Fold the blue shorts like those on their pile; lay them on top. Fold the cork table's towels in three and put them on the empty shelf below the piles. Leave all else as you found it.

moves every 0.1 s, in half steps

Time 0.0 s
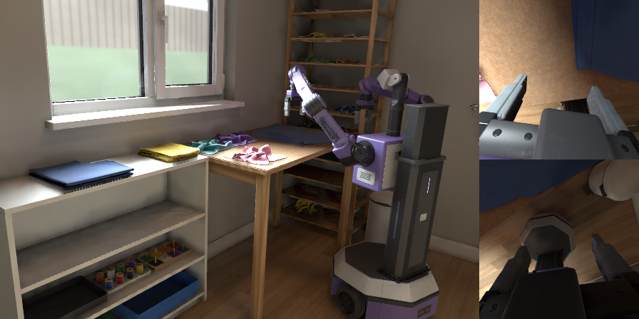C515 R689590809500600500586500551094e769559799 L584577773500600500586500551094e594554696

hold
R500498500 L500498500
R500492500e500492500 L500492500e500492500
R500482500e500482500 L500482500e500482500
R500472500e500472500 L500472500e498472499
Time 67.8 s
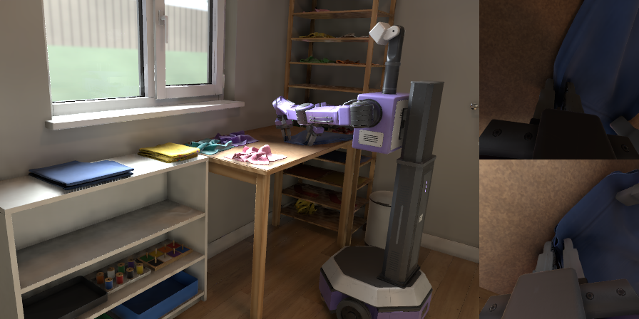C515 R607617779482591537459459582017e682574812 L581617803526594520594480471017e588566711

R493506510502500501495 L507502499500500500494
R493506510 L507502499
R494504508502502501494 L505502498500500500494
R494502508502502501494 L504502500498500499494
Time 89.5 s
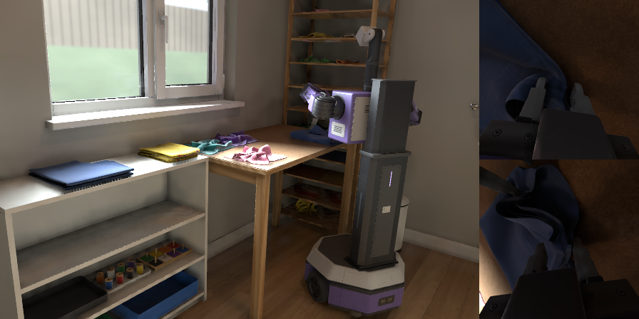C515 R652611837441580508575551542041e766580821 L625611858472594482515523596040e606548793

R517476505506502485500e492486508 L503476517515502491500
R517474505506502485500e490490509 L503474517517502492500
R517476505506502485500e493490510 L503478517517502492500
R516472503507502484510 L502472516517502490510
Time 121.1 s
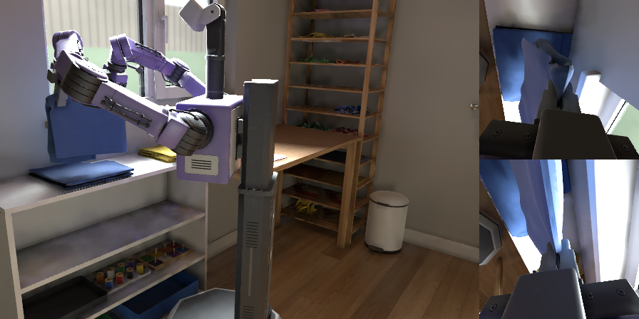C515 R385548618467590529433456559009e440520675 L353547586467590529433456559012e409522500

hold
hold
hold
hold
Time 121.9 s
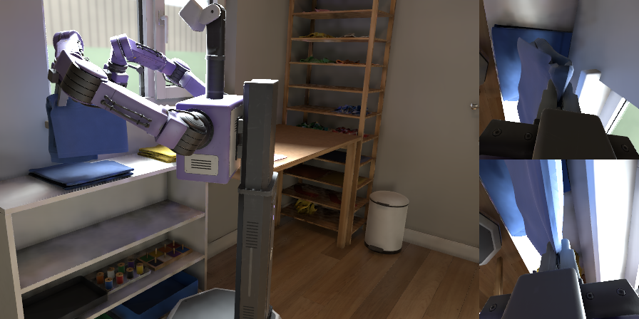C515 R385548619467590529433456560009e441520675 L353548587468590529433456560012e408522500

hold
hold
hold
hold
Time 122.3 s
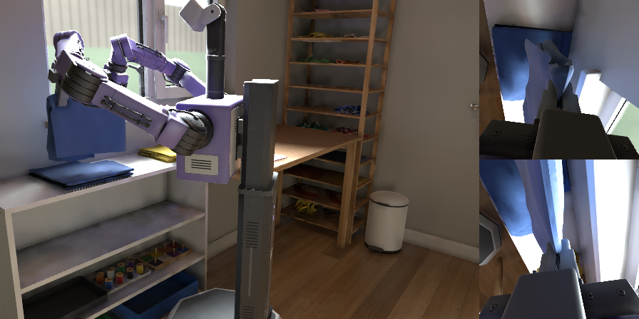C515 R385548619467590529433456560009e441520675 L353548587468590529433456560012e408522500

hold
hold
hold
hold
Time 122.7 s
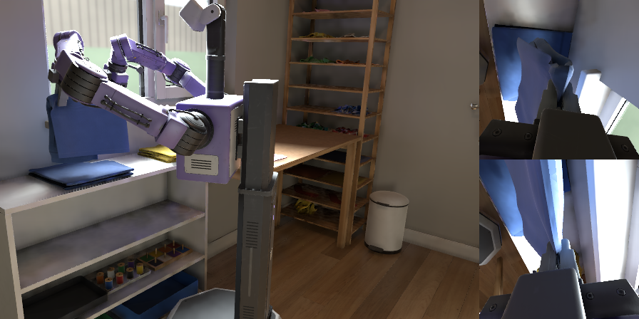C515 R385548619467590529433456560009e441520675 L353548587468590529433456560012e408522500

hold
hold
hold
hold
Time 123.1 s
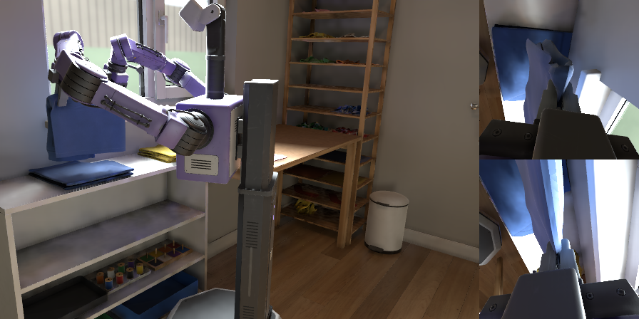C515 R385548619467590529433456560009e441520675 L353548587468590529433456560012e408522500

hold
hold
hold
hold
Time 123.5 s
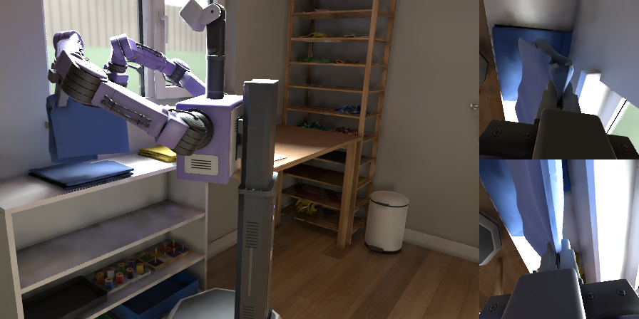C515 R385548619467590529433456560009e441520675 L353548587468590529433456560012e408522500

hold
hold
hold
hold
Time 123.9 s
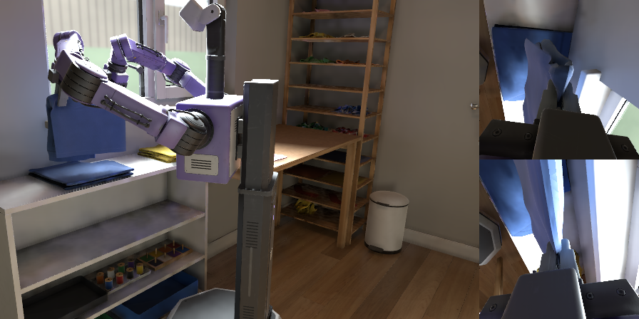C515 R385548619467590529433456560009e441520675 L353548587468590529433456560012e408522500

hold
hold
hold
hold
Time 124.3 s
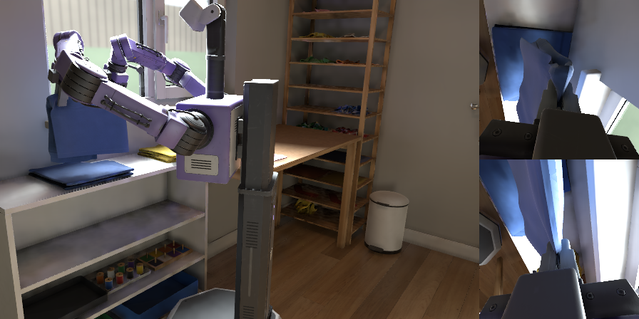C515 R385548619467590529433456560009e441520675 L353548587468590529433456560012e408522500

hold
hold
hold
hold
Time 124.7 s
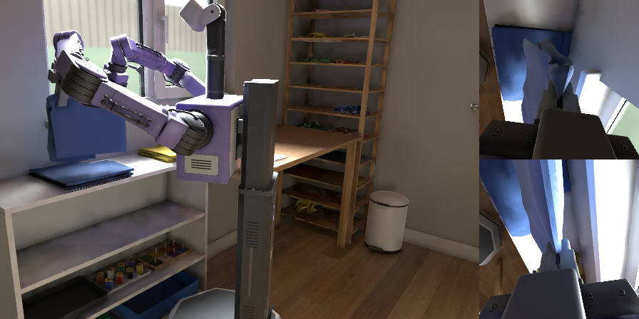C515 R385548619467590529433456560009e441520675 L353548587468590529433456560012e408522500

hold
hold
hold
hold
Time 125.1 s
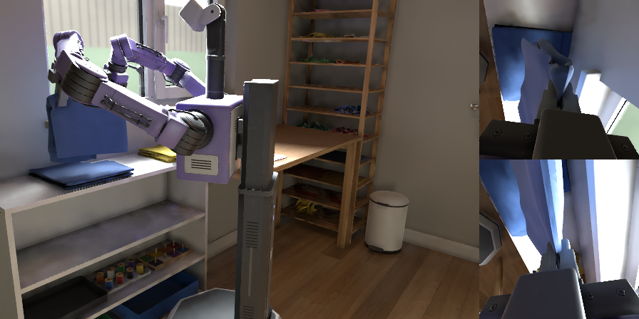C515 R385548619467590529433456560009e441520675 L353548587468590529433456560012e408522500

hold
hold
hold
hold
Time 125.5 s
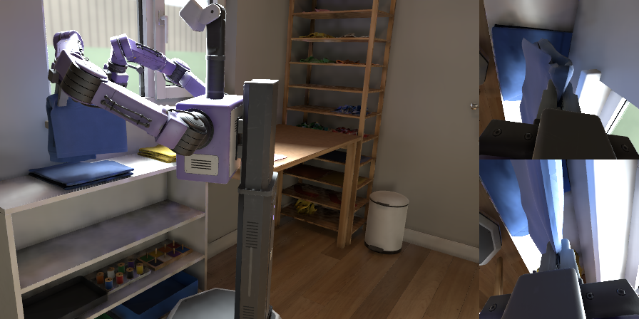C515 R385548619467590529433456560009e441520675 L353548587468590529433456560012e408522500

hold
hold
hold
hold
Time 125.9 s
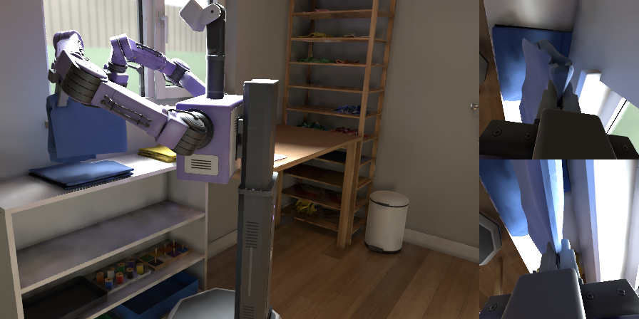C515 R385548619467590529433456560009e441520675 L353548587468590529433456560012e408522500

hold
hold
R489500510505498504500e503500503 L488500508504500506500
R476504520509498510500e504500506 L477502516509498510500
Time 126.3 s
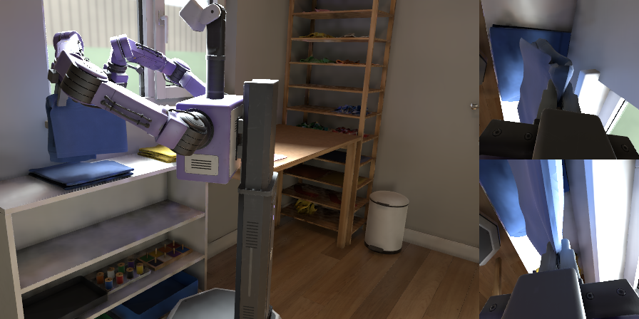C515 R384548620466589530433454559009e441520675 L352548588466589530433454559012e408522500

R466506527510498513500 L468506523511496514500
R465506530511498514500 L467508525511496514500
R465506530511496514500 L467508525511498514500
R465506530511496514500 L468506523511498514500
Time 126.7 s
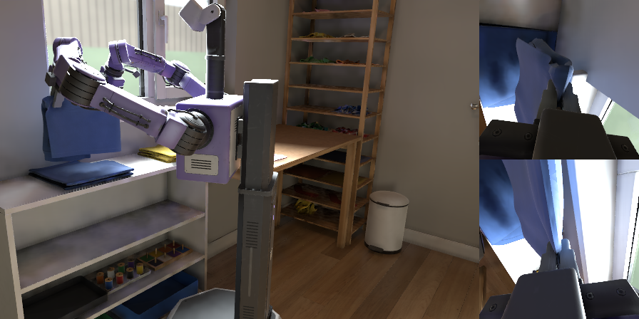C515 R377550625458584535436445554009e440523677 L346549593458584535436445554012e407524501

R465506528511496514500 L468506523511498514500
R465506528511498514500 L468506523511496514500e489518504
R465506528513498515500 L468506523513496515500
R468506527511498514500e491532511 L469506521511496514500
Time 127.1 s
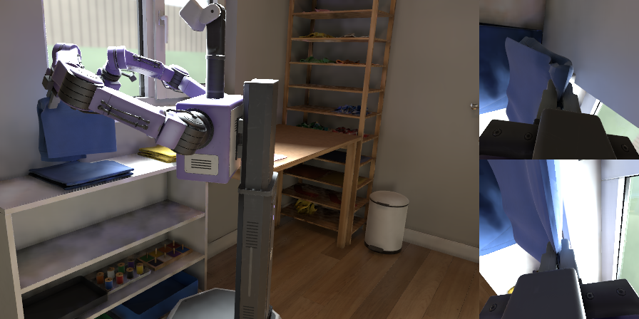C515 R370551630451577540440436549009e439527679 L340551597451577540440436549012e405527502

R478504519509498510500 L478504514509498510500
hold
hold
hold
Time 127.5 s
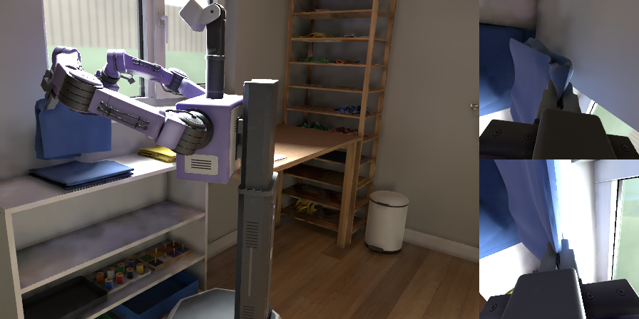C515 R368551632448574542442433547009e438530680 L338551598448575542442433547012e404528503

hold
hold
hold
hold
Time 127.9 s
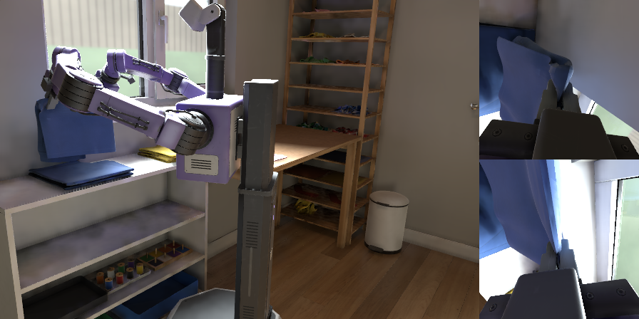C515 R368551632448574542442433547009e438530680 L338551598448575542442433547012e404528503

hold
hold
hold
hold
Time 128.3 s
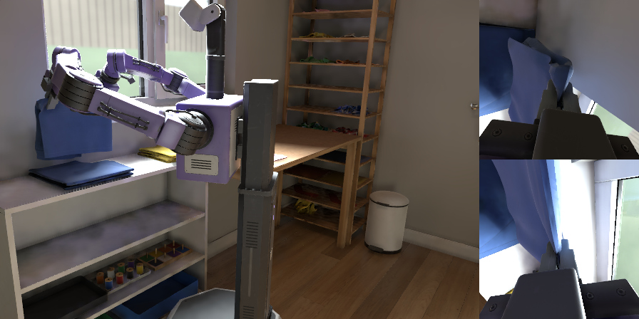C515 R368551632448574542442433547009e438530680 L338551598448575542442433547012e404528503

hold
hold
hold
hold
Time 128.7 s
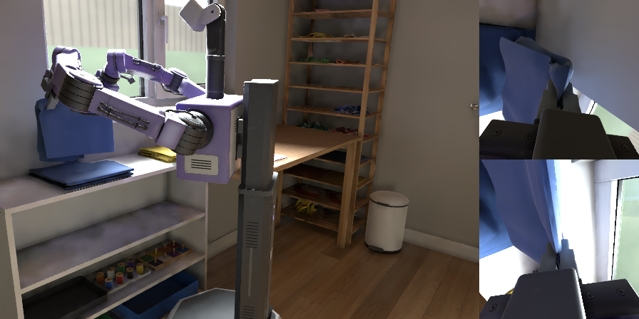C515 R368551632448574542442433547009e438530680 L338551598448575542442433547012e404528503

hold
hold
hold
hold
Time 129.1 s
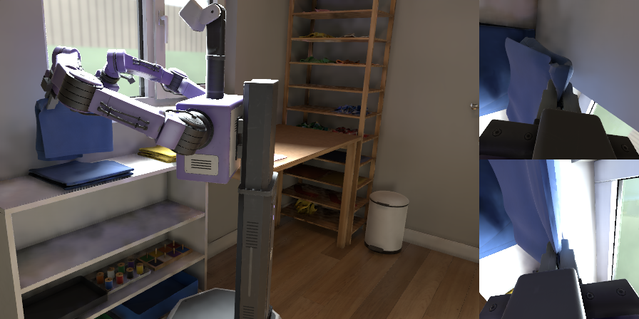C515 R368551632448574542442433547009e438530680 L338551598448575542442433547012e404528503

hold
hold
R499510502503500503500 L497512501502500505500
R498524504508500508500 L497524503507500510500
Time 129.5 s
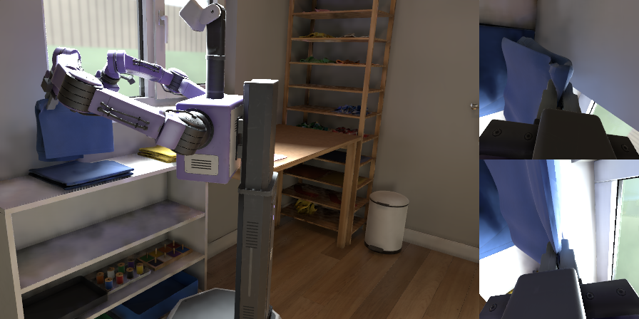C515 R368553632447574542443432546009e438530680 L338553599447574542443432546012e404528503

R496534505509500510500 L497534503509500510500
R498536504509500510500 L496536500509500510500
R503534499508500508500e495522507 L501534498508500508500
R508534497 L507534494
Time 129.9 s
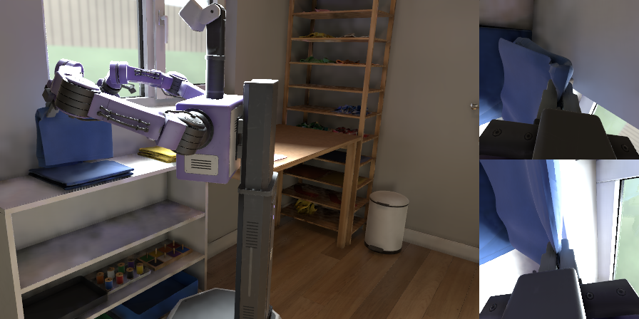C515 R368559632443568546447427543009e437534681 L337559599443568546447427543012e404531499

R510534493503500503500 L509532491505500504500
R511532494503500503500 L509532491e501520478
R512532492503500503500 L509532491503500503500
R512532492503500503500 L511534490
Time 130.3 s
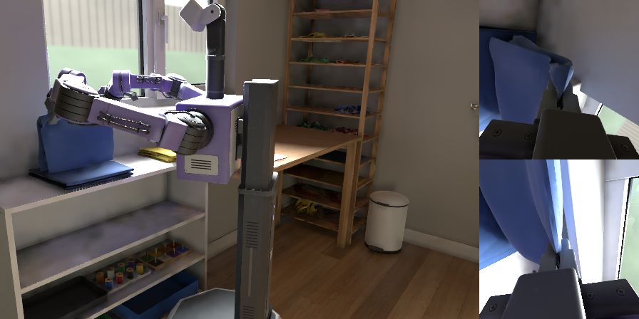C515 R370565631442566547448425541009e437536681 L339565597442566547448425542012e404534495

R516536489 L515536487503500503500
R519540487 L518540484
R523542484502500501500e493508495 L521542483
R523542484e492512494 L522542481
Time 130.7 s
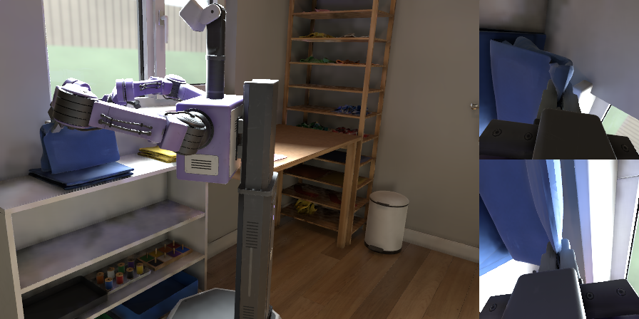C515 R373572628441565547449424541009e436537681 L342572595441565547449424541012e405537491

R523542484501500503500e492512494 L520542480502500501500
R523542484501500503500e492508492 L522542481
R526544481e491506490 L522544479
R529546478e489504484 L526546476
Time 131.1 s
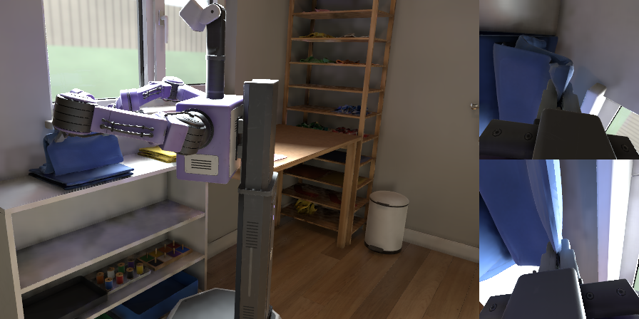C515 R377580625440564548450423540009e434539679 L347580591441565548450424540012e407540486

R530546476e488502482 L528548475
R530548476e488506484 L529548474
R530550476 L529550474
R530550476 L528550475
